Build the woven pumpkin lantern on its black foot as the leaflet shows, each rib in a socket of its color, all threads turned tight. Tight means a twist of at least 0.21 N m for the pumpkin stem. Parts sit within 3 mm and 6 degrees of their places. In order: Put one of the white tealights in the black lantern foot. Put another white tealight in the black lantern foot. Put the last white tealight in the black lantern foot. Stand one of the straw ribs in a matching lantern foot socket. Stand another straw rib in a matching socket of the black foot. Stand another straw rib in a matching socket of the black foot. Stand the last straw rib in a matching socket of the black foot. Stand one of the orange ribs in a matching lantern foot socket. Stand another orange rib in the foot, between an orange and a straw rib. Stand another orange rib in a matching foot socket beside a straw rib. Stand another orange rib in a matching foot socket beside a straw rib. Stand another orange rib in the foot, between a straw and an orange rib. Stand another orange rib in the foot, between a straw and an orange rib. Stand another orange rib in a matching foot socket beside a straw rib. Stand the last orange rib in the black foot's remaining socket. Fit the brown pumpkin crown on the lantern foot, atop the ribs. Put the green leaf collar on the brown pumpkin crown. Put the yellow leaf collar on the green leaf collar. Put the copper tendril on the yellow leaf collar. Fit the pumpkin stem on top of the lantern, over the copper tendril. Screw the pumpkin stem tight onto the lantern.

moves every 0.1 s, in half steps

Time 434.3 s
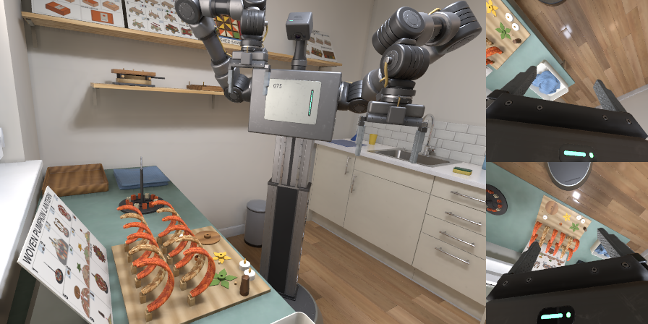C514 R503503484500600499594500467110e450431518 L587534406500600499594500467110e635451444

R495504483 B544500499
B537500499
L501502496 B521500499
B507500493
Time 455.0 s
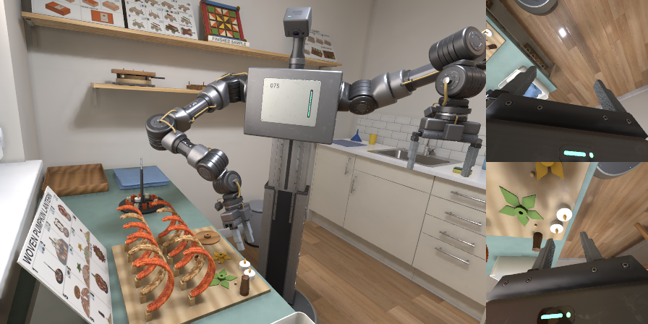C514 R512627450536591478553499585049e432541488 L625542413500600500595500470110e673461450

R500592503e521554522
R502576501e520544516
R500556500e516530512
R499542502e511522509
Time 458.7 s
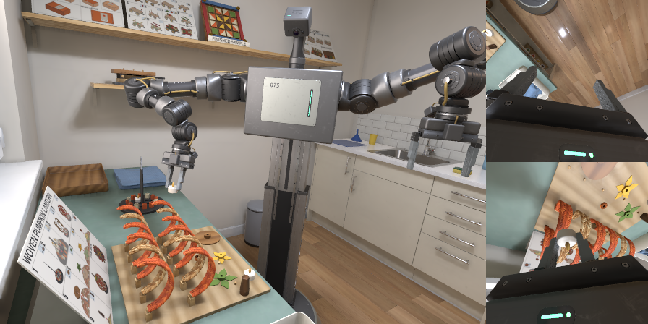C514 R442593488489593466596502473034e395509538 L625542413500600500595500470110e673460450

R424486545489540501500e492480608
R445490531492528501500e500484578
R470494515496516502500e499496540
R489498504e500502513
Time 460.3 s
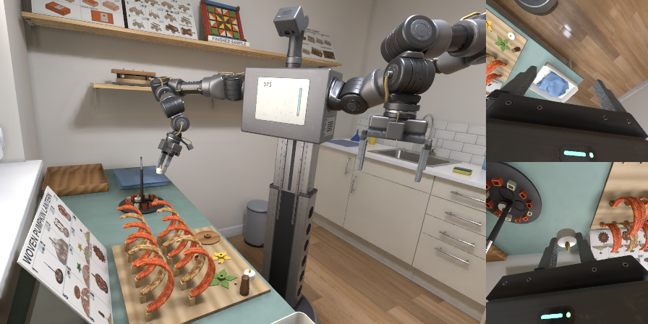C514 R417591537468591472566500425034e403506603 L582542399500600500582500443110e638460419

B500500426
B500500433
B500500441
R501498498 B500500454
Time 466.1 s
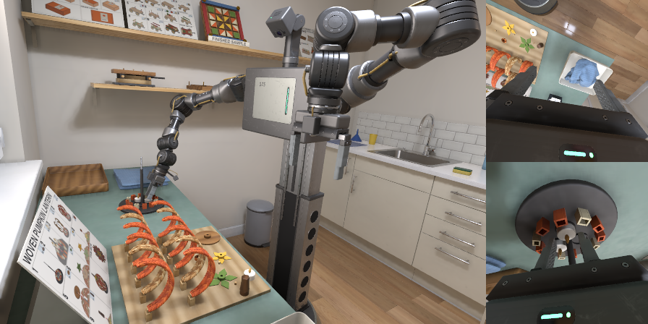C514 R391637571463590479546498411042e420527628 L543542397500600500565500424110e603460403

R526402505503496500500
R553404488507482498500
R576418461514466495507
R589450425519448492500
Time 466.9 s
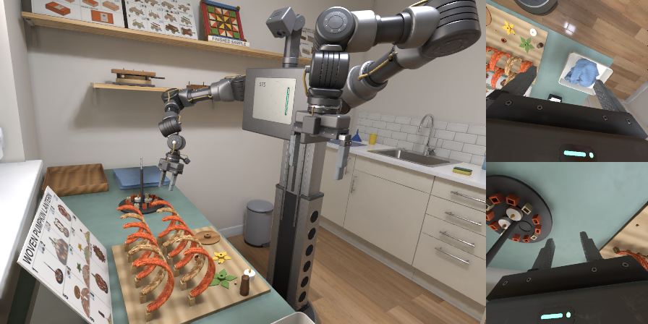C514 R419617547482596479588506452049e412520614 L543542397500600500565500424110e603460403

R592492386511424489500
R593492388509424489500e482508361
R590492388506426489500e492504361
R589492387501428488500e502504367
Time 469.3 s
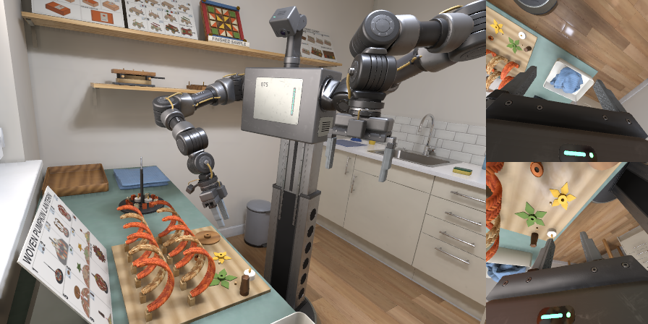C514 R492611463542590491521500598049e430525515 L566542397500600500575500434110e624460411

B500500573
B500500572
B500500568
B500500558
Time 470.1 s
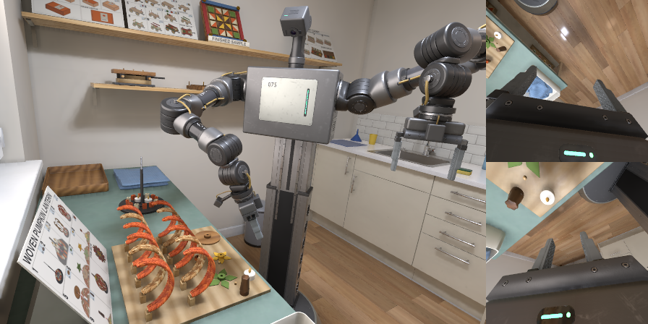C514 R521611448542591504491500600049e445525479 L611542407500600500591500459110e662461437

L493498499
hold
hold
hold
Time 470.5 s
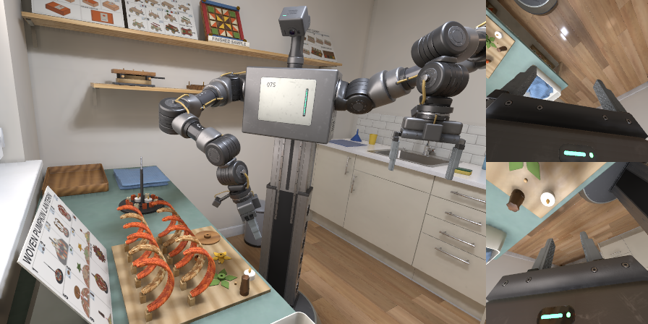C514 R520611448542591503492500600049e445525480 L610542406500600500591500459110e661460437

R496516492
R491538483
R484562472
R483578466
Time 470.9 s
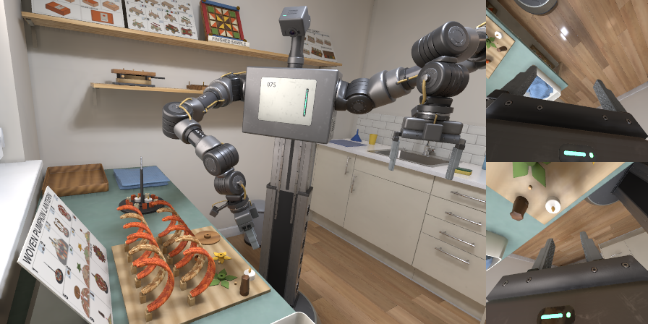C514 R518620444542591504492500600049e447529480 L610542406500600500591500459110e661460437

R483588466
R490590474
R492580484
R497566495
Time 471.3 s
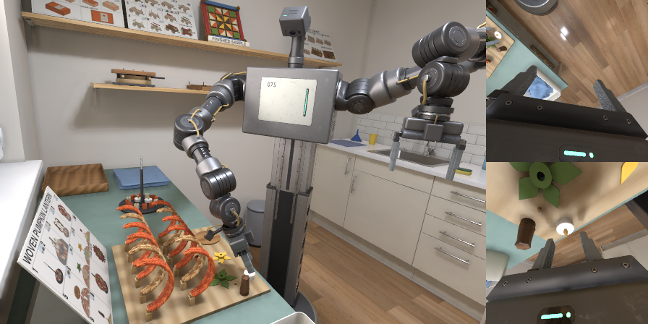C514 R516637439543590504492500600049e457538480 L610542406500600500591500459110e661460437

R498550499
R500536500
R500520500
hold
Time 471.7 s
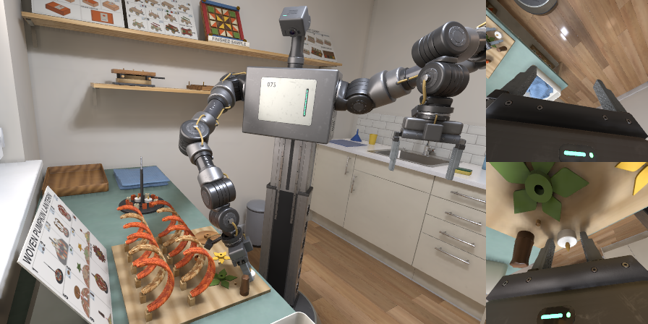C514 R516643439542591503492500600049e461543480 L610542406500600500591500459110e661460437

hold
R500500500500500500460
R499500502500500500460
R499500502500500500460
R500500500500500500460
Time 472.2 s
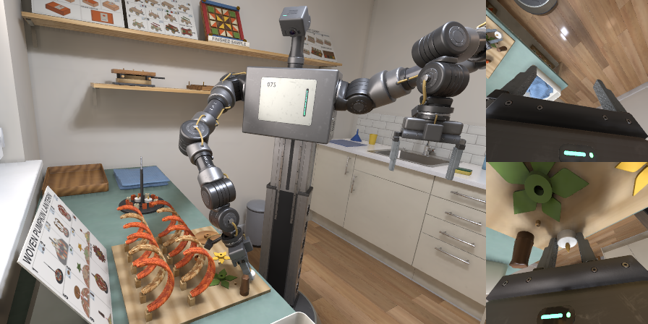C514 R515644439542591503492500600035e461543481 L610542406500600500591500459110e661460437

R500500500500500500490
R502500501500500500490
R500498500500500500490
hold
R500500500
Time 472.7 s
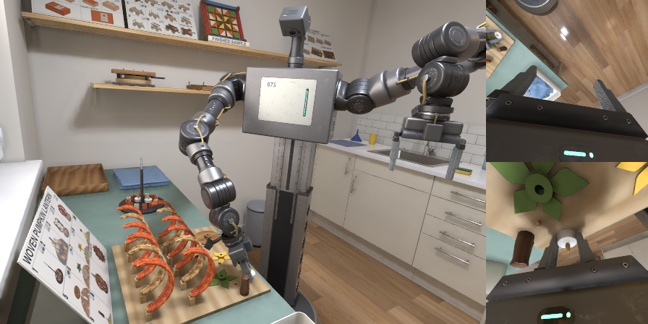C514 R516643439542591503492500600034e461543480 L610542406500600500591500459110e661460437

hold
hold
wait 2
R500478500
R500452500
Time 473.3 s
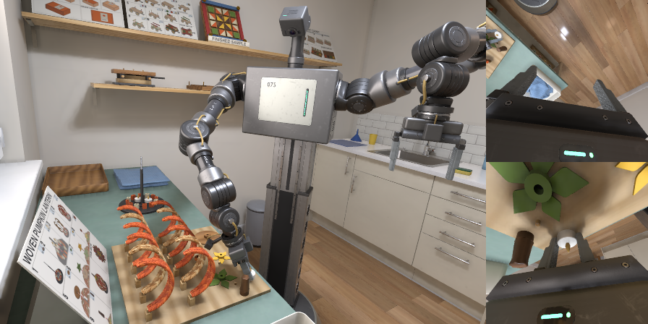C514 R516643439542591503492500600034e461543480 L610542406500600500591500459110e661460437

R498420499e457446489
R496400505
R486386525500494503500
R472394549500488503500
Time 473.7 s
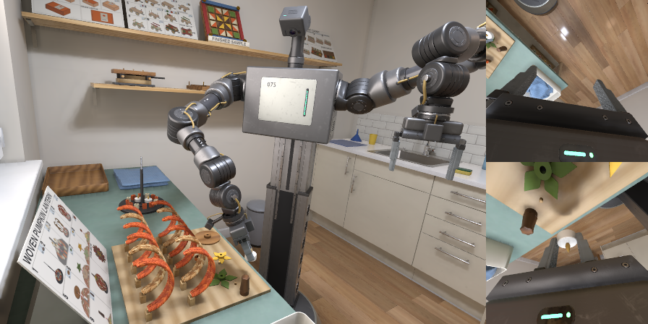C514 R515624441541591503491501600034e450531479 L610542406500600500591500459110e661460437

R451426581499480504500
R438464609499472504500
R429492623498470506500e418478553
R427500626498468506500e422480558
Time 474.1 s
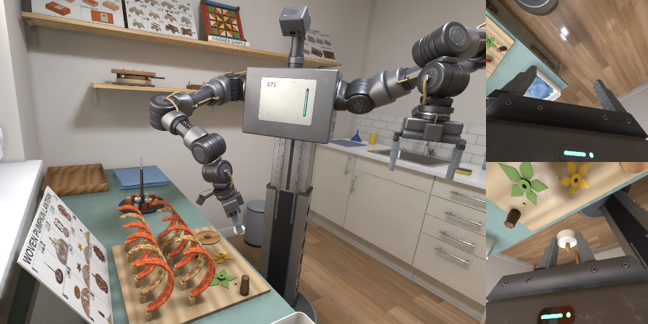C514 R503613460537593508474502597034e432523487 L610542406500600500591500459110e661460437

R427502626499468504500e426482562
R427500626499468504500
R424500626501468506500
R421502621501468506500
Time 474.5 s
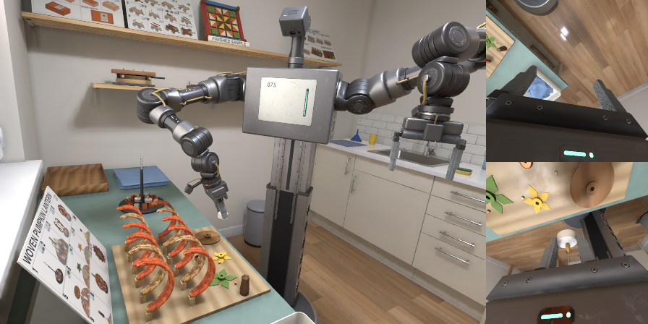C514 R488613485531594514454502589034e418519500 L610542406500600500591500459110e661460437

R414502616502468504500
R411502611500466503500e445482584
R405500606500466503500e449476587
R399500603503466502500e452476594
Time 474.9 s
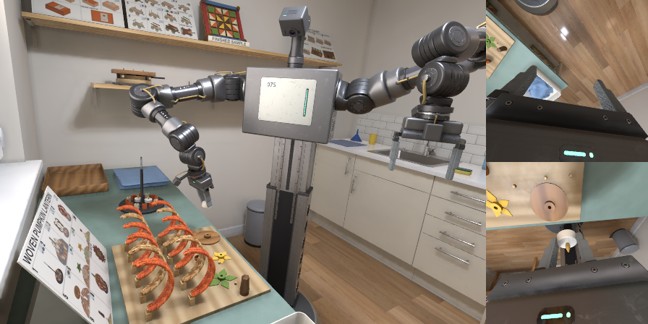C514 R469614508525595520434501575034e406516518 L610542406500600500591500459110e661460437

R395500595503466502500e456476598
R391500590503466502500e463488608
R385500585504464501500
R381500580504464501500
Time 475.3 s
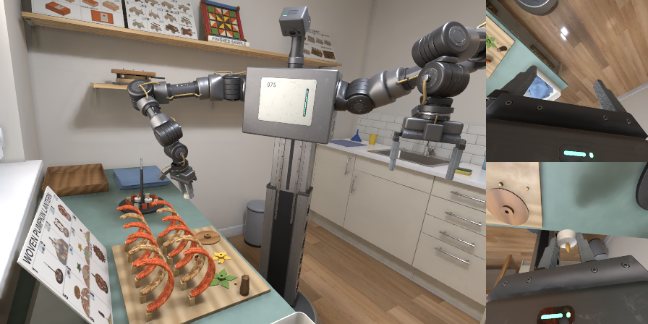C514 R446614526518594527418499557034e397512540 L610542406500600500591500459110e661460437

R379500570504466501500
R374498567506466499500
R369500563506466499500
R369500557506466499500e497480549
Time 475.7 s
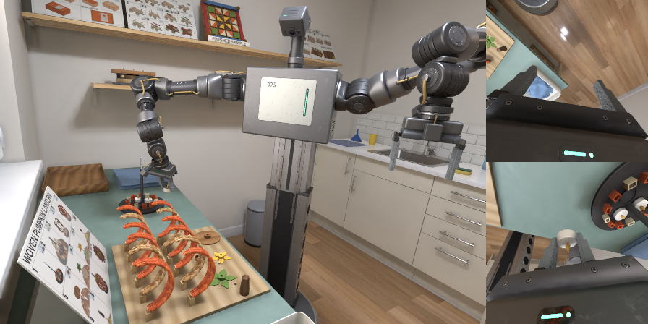C514 R421614540512593534407499536034e395508557 L610542406500600500591500459110e661460437

R368500554506466499500
R371500551507466498500
R378506549507468498500
R388514542507472498500
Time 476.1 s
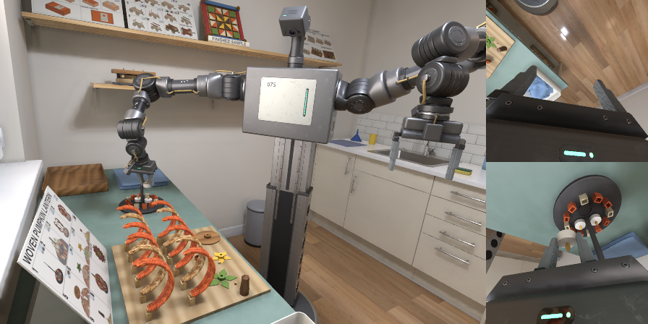C514 R395614551506592540401500513034e395506563 L610542406500600500591500459110e661460437

R425530528506480499500e501522486
R463540512e502530484
R488530503500496503500e502524491
R497512498
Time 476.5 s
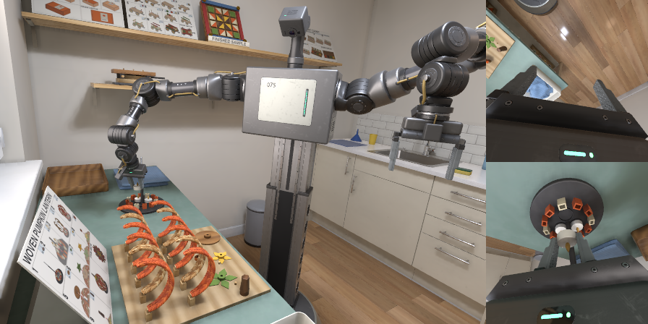C514 R384620555503590543400501505034e395510561 L610542406500600500591500459110e661460437

hold
hold
hold
hold
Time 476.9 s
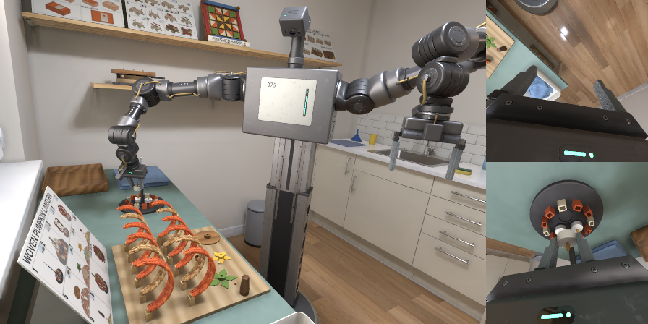C514 R384621554502591542400500504034e395511561 L610542406500600500591500459110e661460437

hold
hold
R501500498
hold
hold
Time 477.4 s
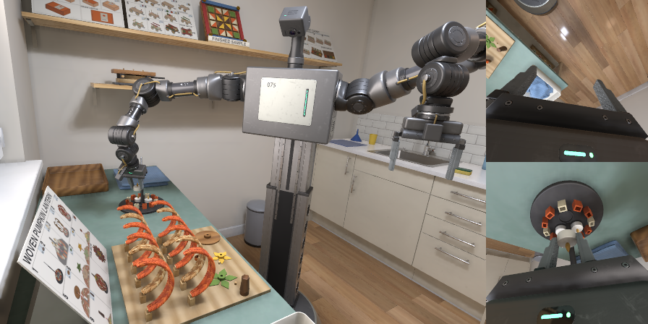C514 R384621554502591542400500504034e395511561 L610542406500600500591500459110e661460437

hold
R500520510
R501542518e504530501
R500564526
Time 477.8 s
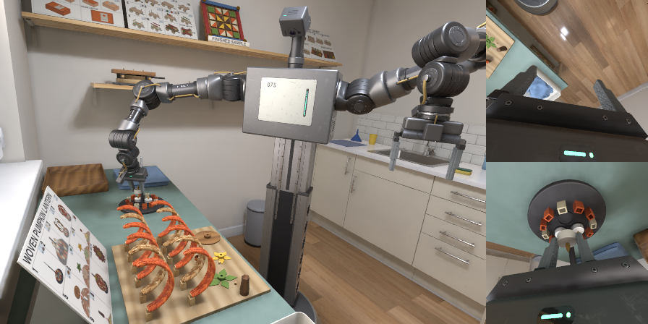C514 R385625556502591542400500504034e396513561 L610542406500600500591500459110e661460437

R500570526
R501562518
R503546510
R502528501
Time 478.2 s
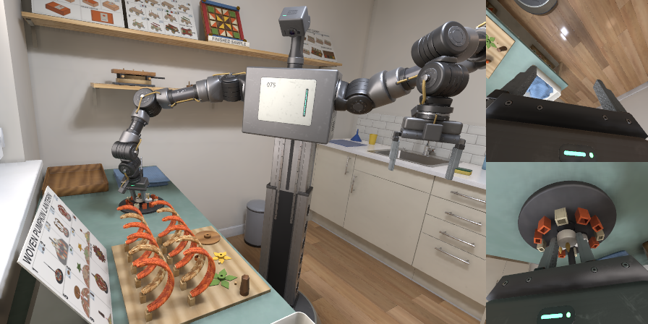C514 R385638560502591542400500504034e397521558 L609542406500600500591500459110e661460437

R500516503
hold
hold
hold
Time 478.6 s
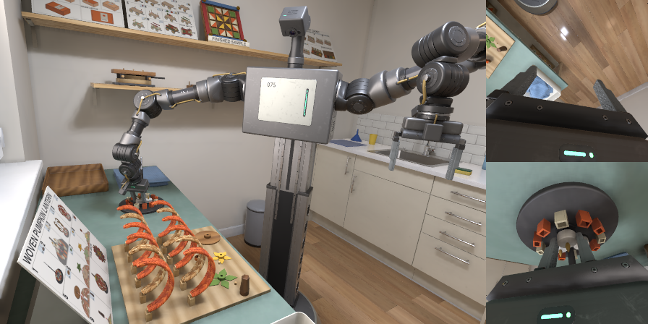C514 R385639560502591542400500504034e398523557 L610542406500600500591500459110e661460437

hold
R500508500
R500516500
R500520500500498500500
R500518500
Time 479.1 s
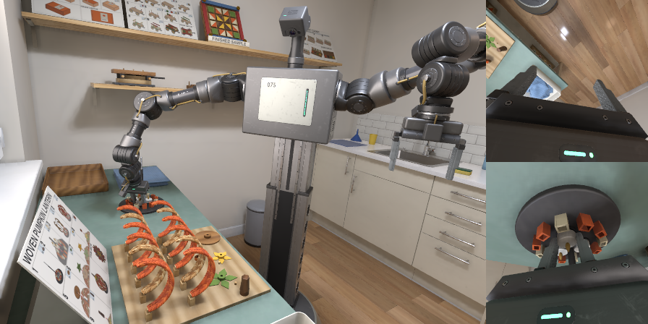C514 R384642560502591542400500504034e398525556 L610542406500600500591500459110e661460437

R500512500
hold
hold
hold
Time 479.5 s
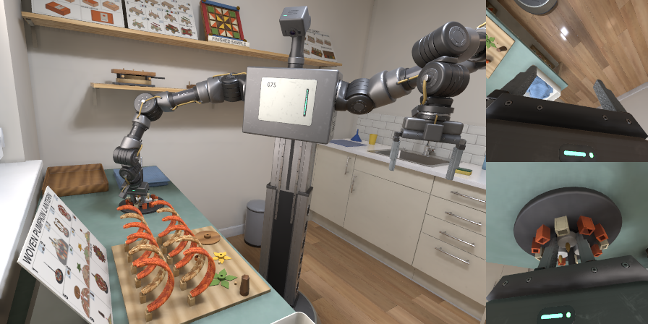C514 R385643560501591542400500503034e399526555 L610542406500600500591500459110e661460437

R500502500500500500510
R500502500500500500508
hold
hold
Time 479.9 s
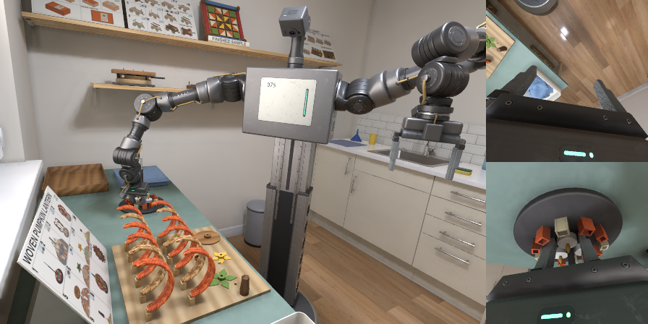C514 R384644560501591542400500503042e399526555 L610542406500600500591500459110e661460437

R500496500
R500476500
R500452500
R500424497
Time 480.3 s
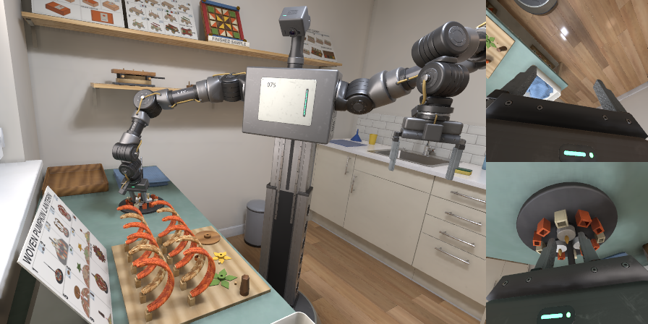C514 R384637560501591542400500503042e397523558 L610542406500600500591500459110e661460437

R499404492
R500384484
R501374476502502501511
R508374463500504503500
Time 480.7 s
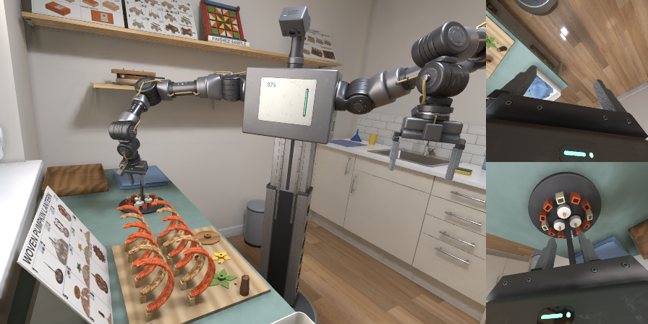C514 R385613556501591542400499504044e395510567 L610542407500600500591500459110e661460437

R519382449498510503500e498448519
R540404430492518507500e496448489 Le498500499
R559428409490524510500e494450465
R573460397489530511500e496470444
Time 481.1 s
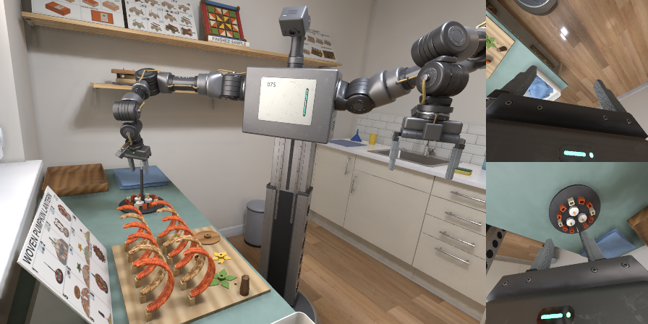C514 R394595541500594535402494517053e395499567 L610542407500600500591500459110e661460437

R581484390487534513500e495488432
R585498391485536513500e497496426
R585502391483538512500e500498422
R588504388481538511500e506498411
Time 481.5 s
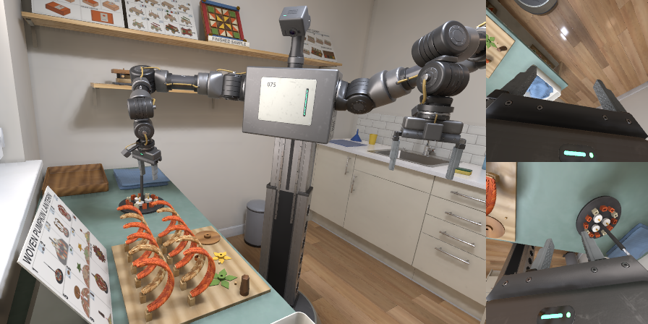C514 R411595518499597525410488543053e395497552 L610542406500600500591500459110e661460437

R585506391481538508500
R584504390481538508500
R585504389482538506500
R585504391482538506500
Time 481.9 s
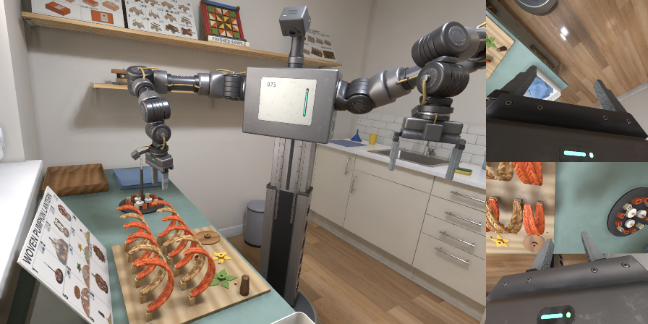C514 R429595496498599513426490566053e398499533 L610542406500600500591500459110e661460437

R584502393481538505500e534506402
R579502399482536504500
R571502406483532502500
R558502426486526502500
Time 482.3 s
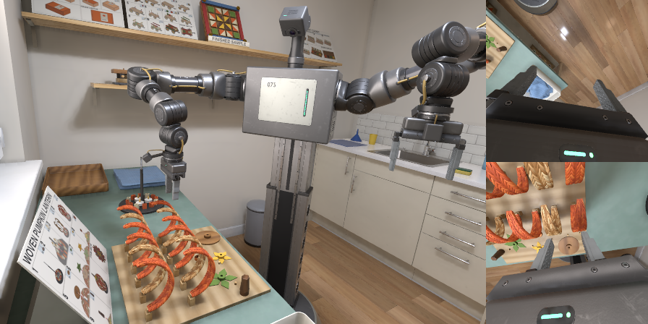C514 R443596478497600503442496582053e406501514 L610542406500600500591500459110e661460437

R539500450490518500500
R520500475
R506500492
hold
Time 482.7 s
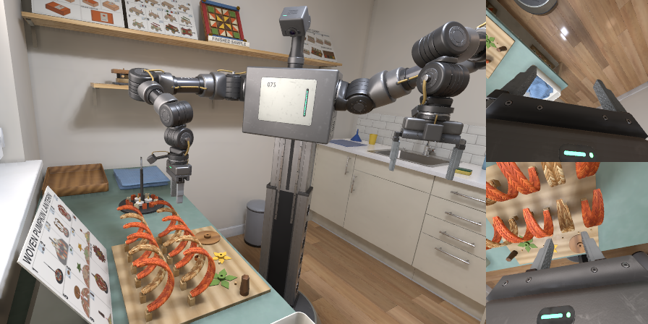C514 R449596471498600499449500586053e409502508 L610542406500600500591500459110e661460437

hold
hold
hold
R500522500
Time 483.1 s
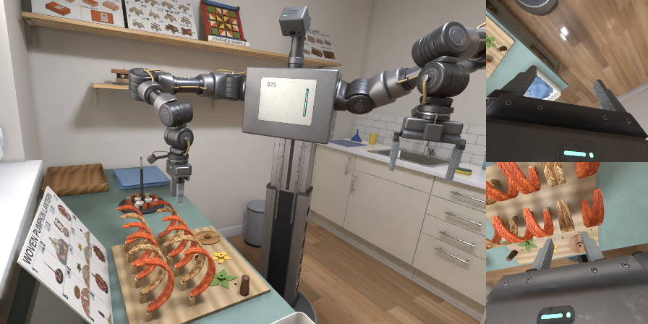C514 R449596471498600499449500586053e409502508 L610542406500600500591500459110e661460437

R499548502
R499568504
R499568502e508544496
R499560502e511536493
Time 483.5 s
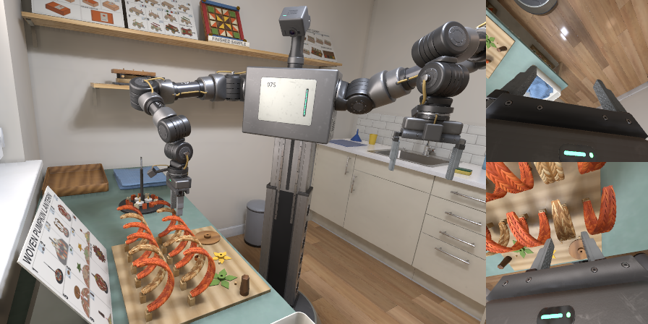C514 R449608472498600499449500586053e410510508 L610542406500600500591500459110e661460437

R500542500
R503522500
hold
hold
R499500502500500500460
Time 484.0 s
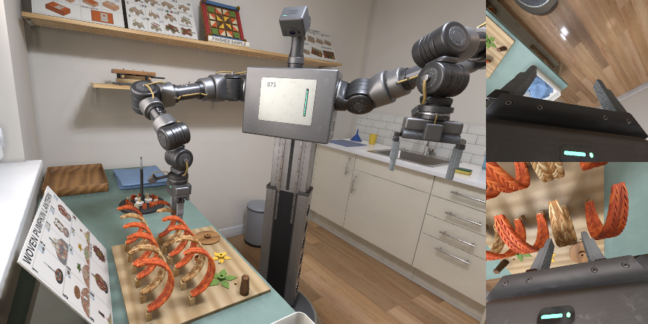C514 R449614472498600499449500586053e411513507 L610542406500600500591500459110e661460437

R499500502500500500460
R500500500500500500460
R500500500500500500460
R500500500500500500490
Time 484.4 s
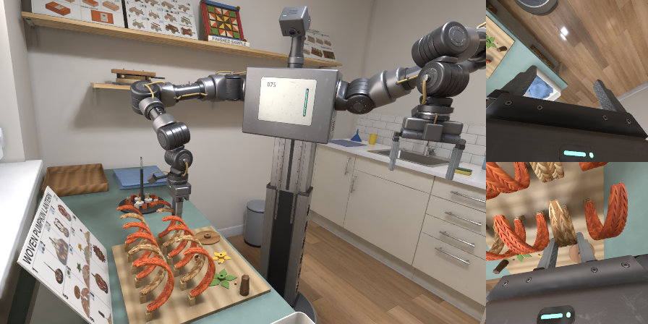C514 R449614472498600499449500586036e411513507 L610542406500600500591500459110e661460437

R500500500500500500490
R500500500500500500490
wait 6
R502498501
hold
hold
hold
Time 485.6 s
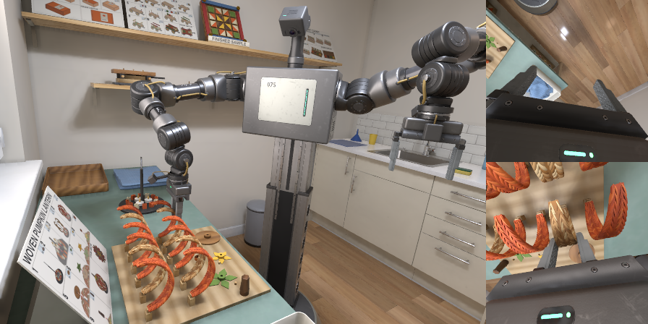C514 R449614472497600499449500586036e411513507 L610542406500600500591500459110e661460437

R500482503
R500462503
R500442500
R500432500
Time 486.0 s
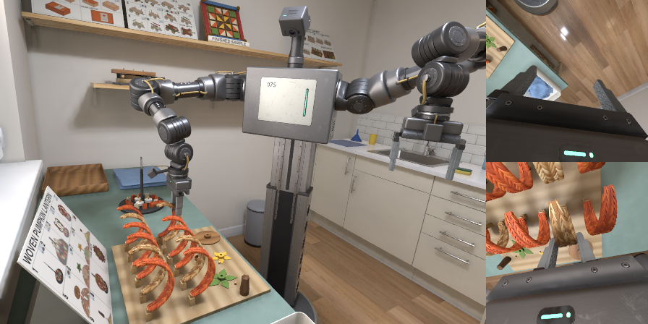C514 R449607472498600499449500586036e410509508 L610542406500600500591500459110e661460437

R500410500e493434502
R500390500e496402502 Le500500500
R500376497e499382504
R496370499500498500500e505378514
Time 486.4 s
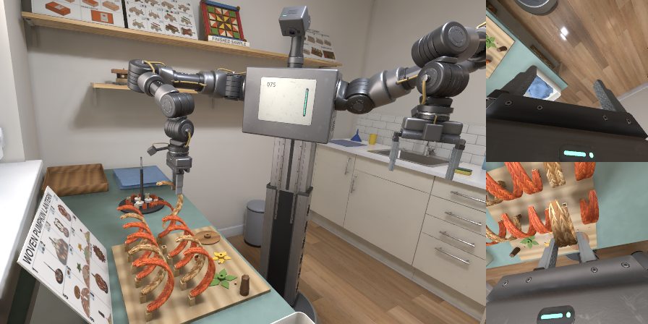C514 R449586472498600498449500586036e409492509 L610542406500600500591500459110e661460437

R481374495502482501500e502392527
R459392491503462500500e504400537
R429432480503434500500e499432537
R404474473503412500500e493470532
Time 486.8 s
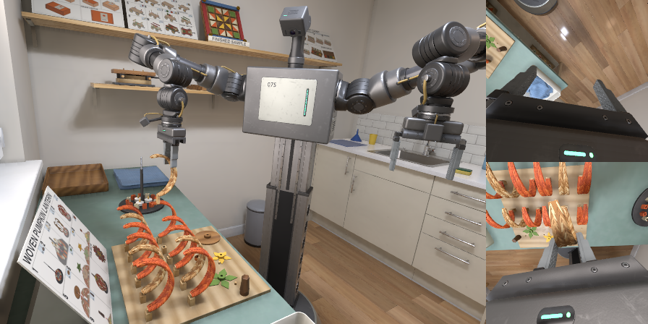C514 R441565470498600498429500570036e409472516 L610542407500600500591500459110e661460437

R392498469503402500500e488504521
R392504469503402500500
R394506470502400501500
R394504470502396501500
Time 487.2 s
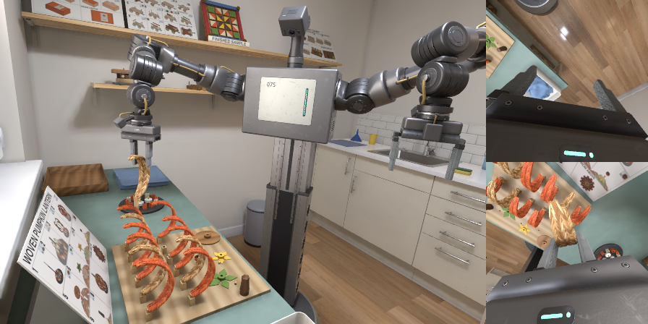C514 R420565463500600500400500508036e407472519 L609542406500600500591500459110e661460437

R394502470500396500500e505510484
R399502469500402500500e507516478
R413506475500418500500e507522475
R436504481500438500500e510514475
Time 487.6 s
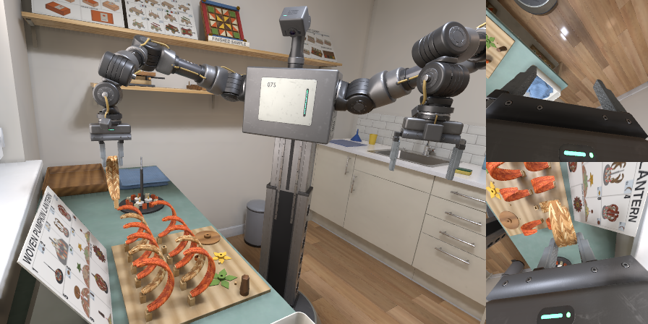C514 R399565457501600500417501444036e409475514 L610542406500600500591500459110e661460437

R465502490499464502500e506508482
hold
R500500500
R502500501500500500500
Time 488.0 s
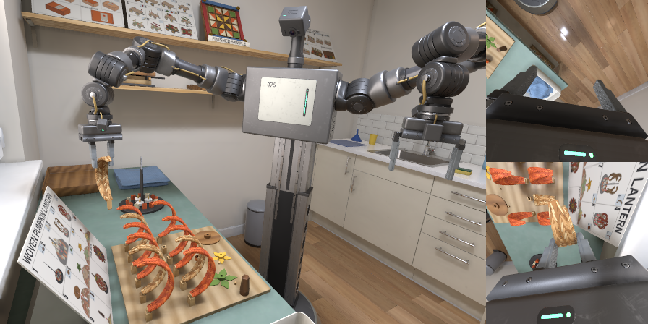C514 R395565455500600500427500432036e410476513 L610542406500600500591500459110e661460437

R500500500
hold
hold
hold
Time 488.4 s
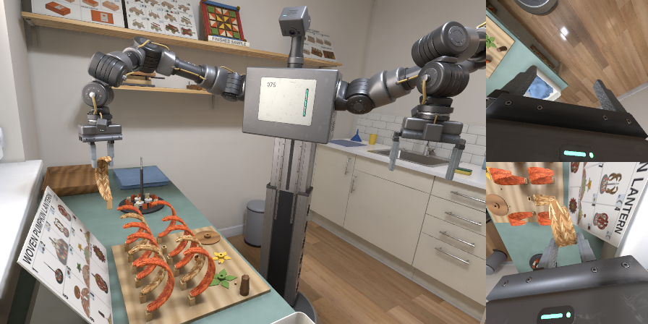C514 R395566455500600500427500432036e410476512 L609542406500600500591500459110e661460437

B500500499
B500500493
B500500482
B500500469
